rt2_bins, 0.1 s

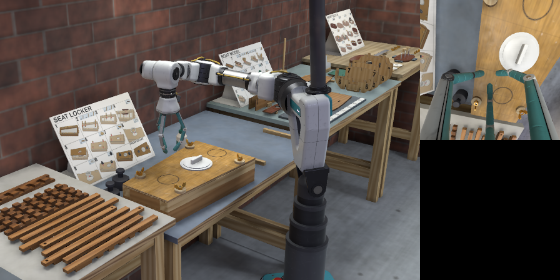R 518 -150 171, 0 0 -100, -49 87 0, 32, tips 0 -23 200, 19 12 200, -19 11 200. Base. Camera 671 1743 971, -15 -92 -37, -99 16 1

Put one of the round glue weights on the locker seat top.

0 140 125 125 128 128 128 204 128 126 128 129 129 128 127 129 128 128 128 128
